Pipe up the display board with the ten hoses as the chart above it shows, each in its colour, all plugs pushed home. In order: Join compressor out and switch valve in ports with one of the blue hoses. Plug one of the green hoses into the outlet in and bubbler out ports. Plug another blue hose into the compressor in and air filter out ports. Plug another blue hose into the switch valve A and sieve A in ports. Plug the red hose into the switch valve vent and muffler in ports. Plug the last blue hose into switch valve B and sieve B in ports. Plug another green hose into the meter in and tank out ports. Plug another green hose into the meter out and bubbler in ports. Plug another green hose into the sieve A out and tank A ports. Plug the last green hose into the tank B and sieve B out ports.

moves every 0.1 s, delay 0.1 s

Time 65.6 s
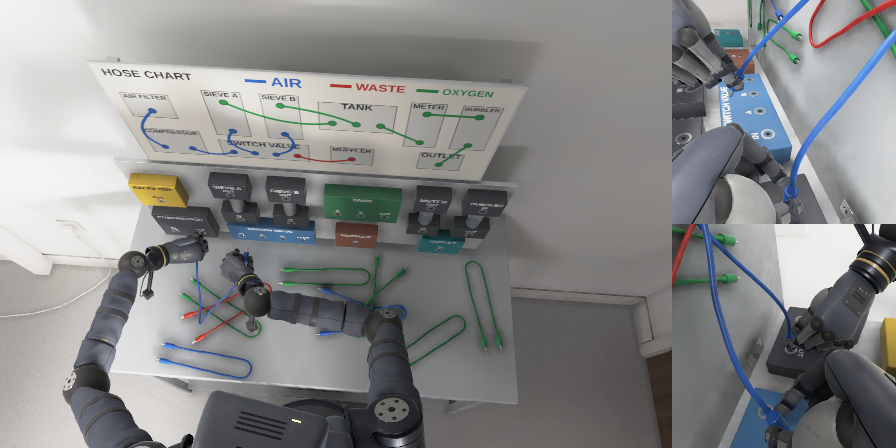C565 R439830373518562576402500522002t515535624i516558626m506545563r490543556l478542551e532804318 L403838388508566574401500511000t516463624i516441625m507455563r490457556l478458551e366791281

L499501504
L499500508501500500500
L500499510
L499499510
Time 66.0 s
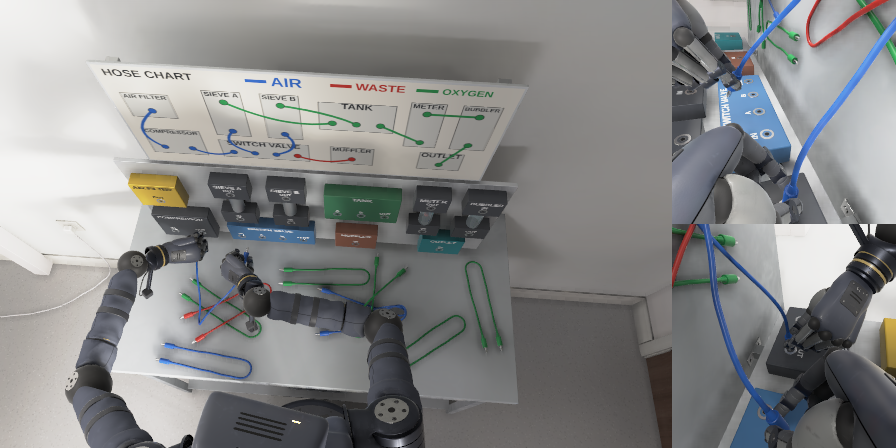C565 R439830373518562576402500522002t516535624i516558626m506545563r490543556l478542551e532804318 L403838389509565575401500512000t517463624i516441625m507455563r490457556l478458551e367792282

L499500511
L499500513501499500500t501473488i506529486
L499500514
L498500515t501472487i505528487e505495509
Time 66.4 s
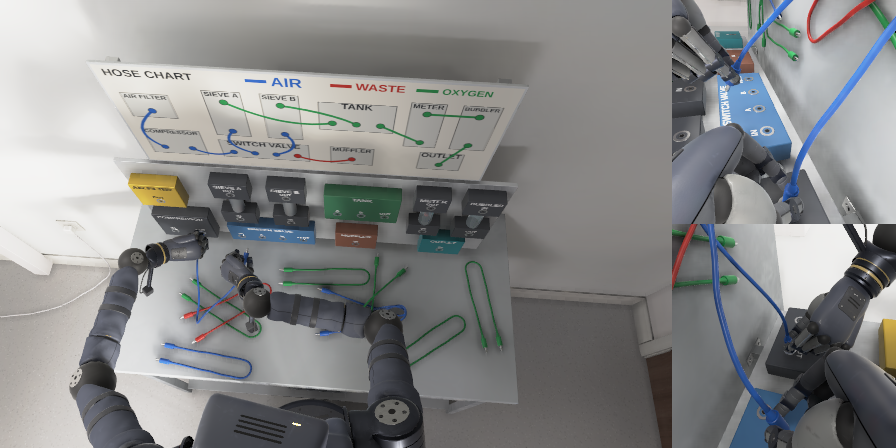C565 R439829372517562576402500522002t516535624i516558626m506545563r490543556l478542551e532804318 L403838391509565576401500512000t517462624i516440625m507455563r490457556l478458551e369791285

hold
L498501510
Rt500516495 L499501505
L501501499500499500500
